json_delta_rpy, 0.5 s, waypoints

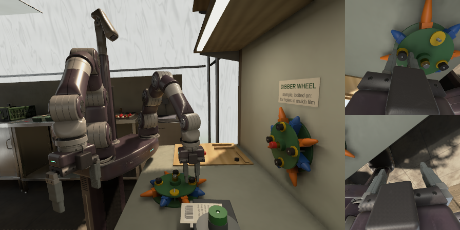R 230 -402 147, 1 0 -100, 0 -100 0, 94. L 423 -72 58, 0 1 -100, -87 -49 0, 32. Base. Camera 634 -662 403, -43 89 -15, 90 43 -4

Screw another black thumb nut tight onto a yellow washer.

{"right": {"position": {"x": -0.5, "y": 0.7, "z": 0.5}, "rotation": {"roll": 0.2, "pitch": 0.4, "yaw": 0.0}}, "left": {"position": {"x": -0.5, "y": 0.1, "z": 0.8}, "rotation": {"roll": 0.2, "pitch": -0.1, "yaw": 67.1}}, "base": {"forward": 0.1, "left": -0.4, "turn_left": 0.0}}
